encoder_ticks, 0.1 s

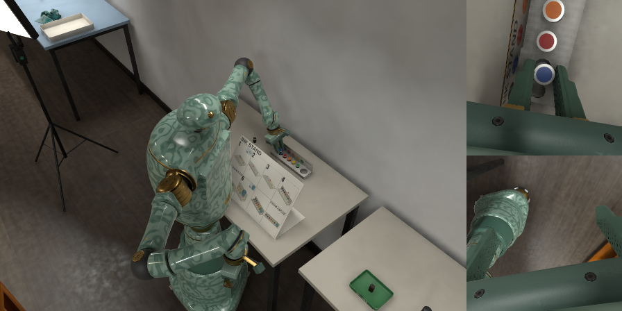R joints 117 84 -89 110 158 -144 85, 352 -449 371, 0 0 -100, 0 -100 0, 110. L joints 24 103 -76 118 59 -24 17, 255 497 51, 30 -3 -95, -52 -84 -14, 22. Torso joints 415. Base. Camera 601 -1051 1541, -27 67 -70, 94 34 -3
3376,2998,1032,3295,3846,404,3019,110,2317,3219,1189,3391,2718,1773,2237,22,415,0,0,2048

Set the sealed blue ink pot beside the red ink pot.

3376,2998,1032,3295,3847,404,3021,110,2315,3197,1182,3369,2702,1776,2242,17,415,0,0,2048
